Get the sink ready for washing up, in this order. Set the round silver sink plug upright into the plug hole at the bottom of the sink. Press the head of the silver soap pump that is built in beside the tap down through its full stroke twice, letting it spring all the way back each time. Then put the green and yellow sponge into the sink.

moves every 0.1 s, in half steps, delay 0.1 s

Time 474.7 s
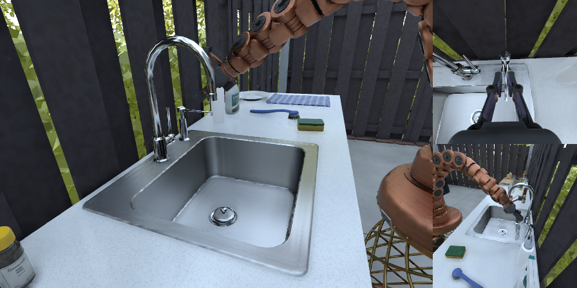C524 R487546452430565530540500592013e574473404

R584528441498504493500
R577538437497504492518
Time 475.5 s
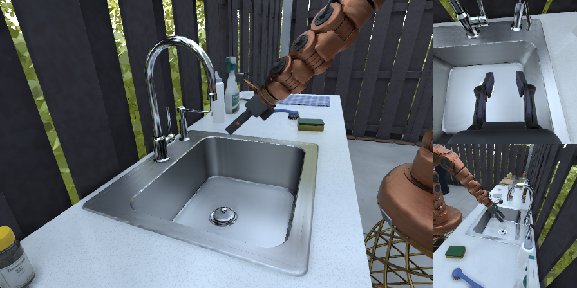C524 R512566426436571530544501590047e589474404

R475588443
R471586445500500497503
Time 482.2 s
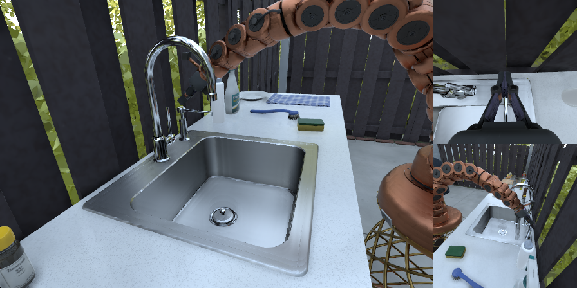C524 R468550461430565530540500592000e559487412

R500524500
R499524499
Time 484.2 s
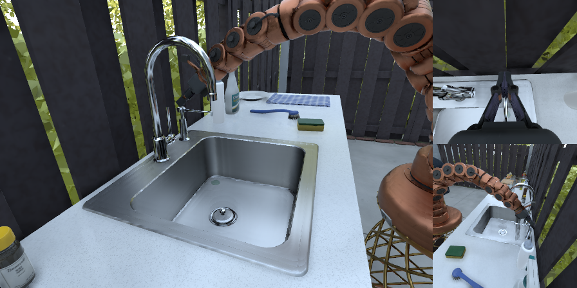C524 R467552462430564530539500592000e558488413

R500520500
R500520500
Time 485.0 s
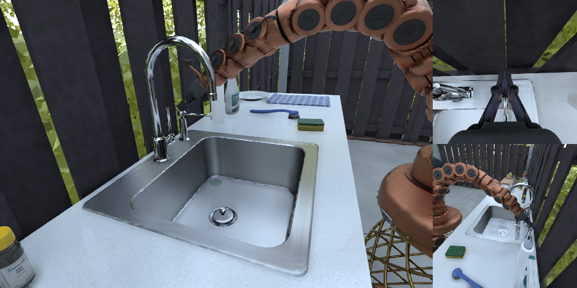C524 R467555462429563531540500592000e557489413

R500510500
R503496500
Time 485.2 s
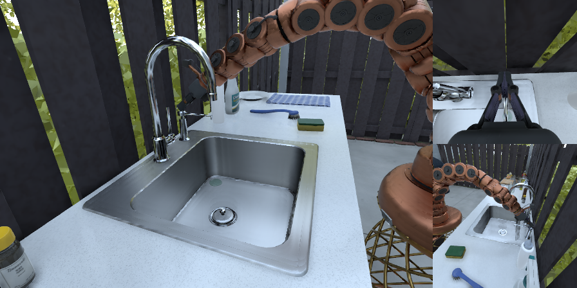C524 R467555462429563531540500592000e557489413

R507470498
R513450498
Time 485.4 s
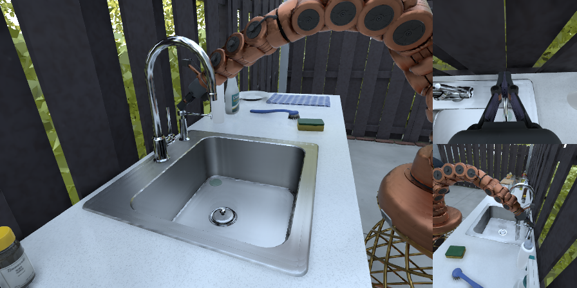C524 R467554462429563530539500592000e558488413

R530448502
R550460510499498499500
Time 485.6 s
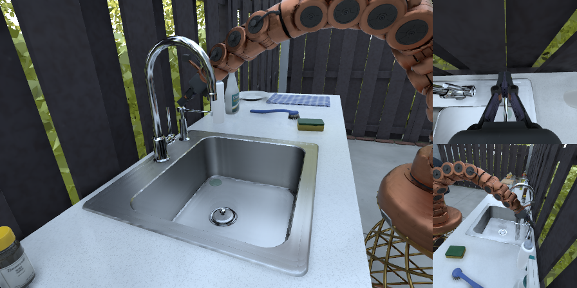C524 R468549461429564530539500592000e560486412

R574474513500496497500
R595482517500496497500e574444523
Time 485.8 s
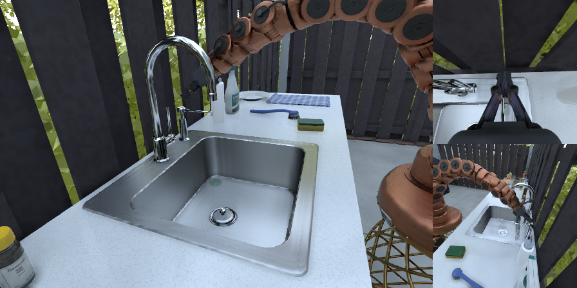C524 R473545462429564530539500592000e563481412

R606484516500496497500e585446530
R607486518498496496500e594454527
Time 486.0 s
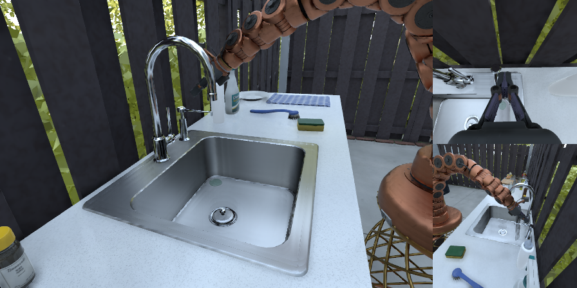C524 R483542464429564529537500593000e571475414

R609484516498496496500
R610490520
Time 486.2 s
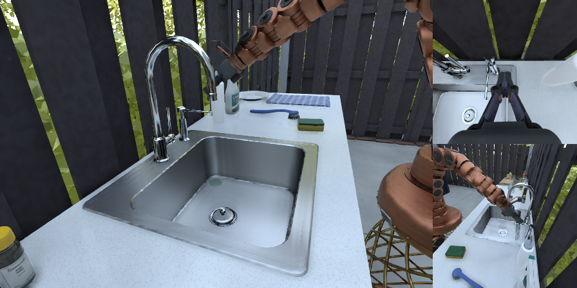C524 R494541466428564527536500593000e582470418

R610490520500498497500
R613498517500496494510
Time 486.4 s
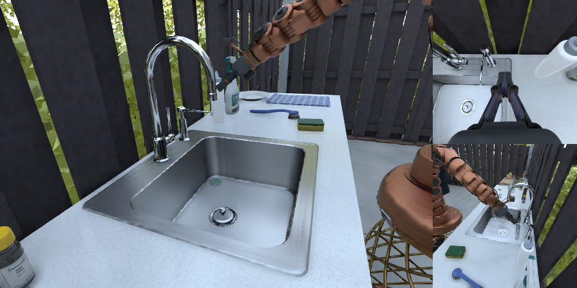C524 R506540468428565526535500594000e593467421

R610500518498496496509
R611510516498496496523
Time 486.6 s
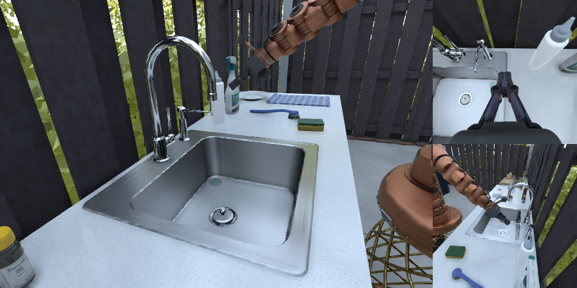C524 R517539469428565525533500594000e604465424

R610512515500496497500
R613516512500496497530
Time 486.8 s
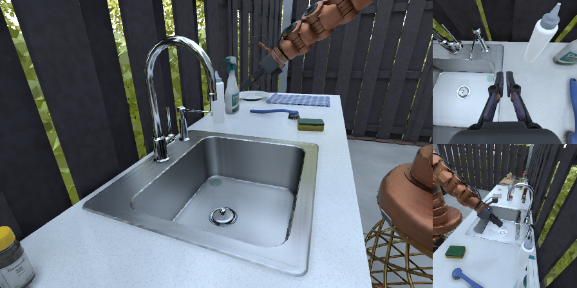C524 R529540471428565524532500595008e615464427

R611524510500496497500
R608524511499496499534
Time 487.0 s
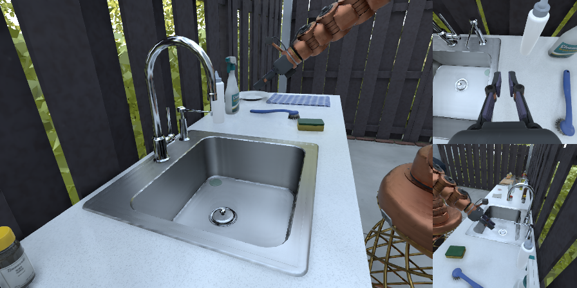C524 R541542472428565523531500595019e626465429

R608530508499496499500e581512502
R610530509499496499532e575510497
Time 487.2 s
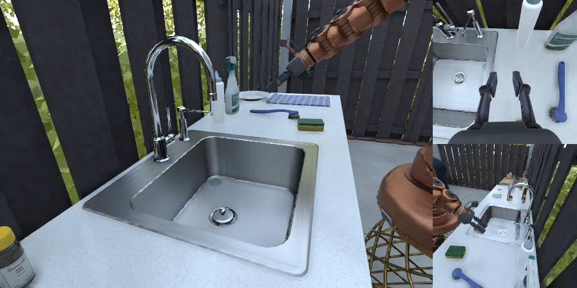C524 R552544472427565522529500596036e637467430

R608532508499494499500e572512497
R608534508499494499529e566510498
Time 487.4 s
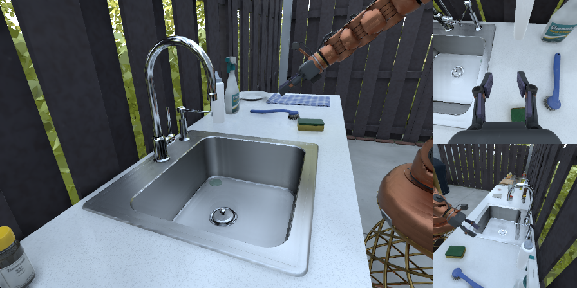C524 R564547473427564522528500596053e646469430

R608534508
R605538508499496499520e558512501
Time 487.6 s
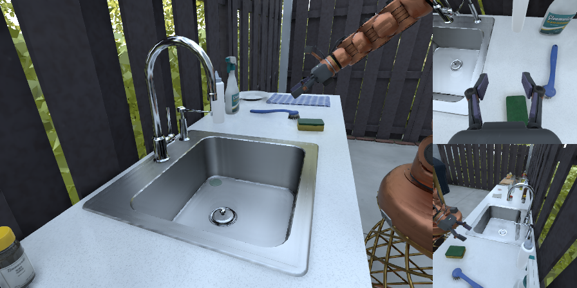C524 R575551474426564520526500596071e654471429

R590552507
R567562506499496499500
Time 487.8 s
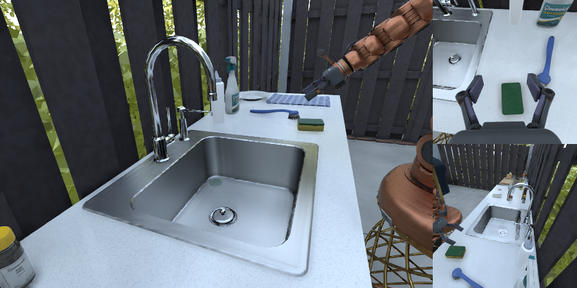C524 R586554475426564520525500597089e661472429

R540562503e529536531
R520554502e514532529
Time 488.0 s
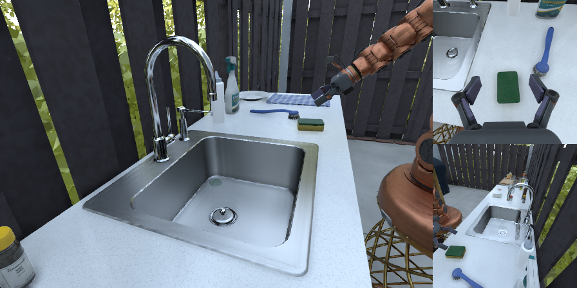C524 R593561475425564519524500597091e668477432

R507538501e507522519
R504518501
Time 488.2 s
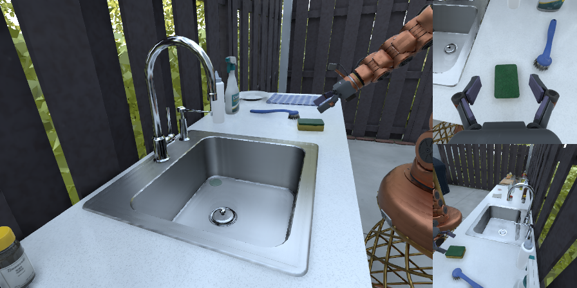C524 R595567475425564518524500597091e670481435

R500508500
hold
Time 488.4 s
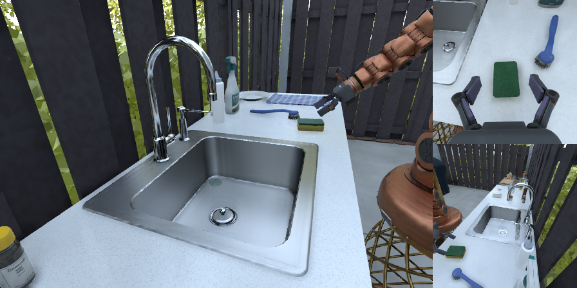C524 R596569475425564518524500597091e670483436

hold
hold
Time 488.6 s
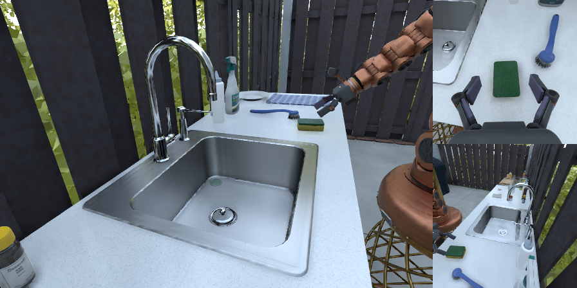C524 R596570475425564518524500597091e670483437

R499506501
R493514502
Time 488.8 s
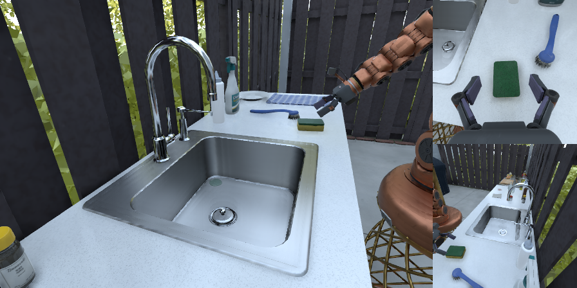C524 R596570475426564518524500597091e670483437

R488528505
R485540505500500500494
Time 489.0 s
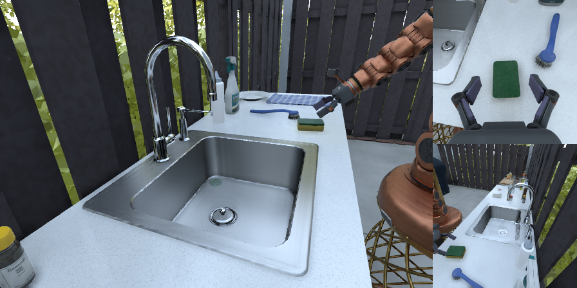C524 R595571475426564518524500597091e670484438

R488548505
R493546502501500499492e513546528
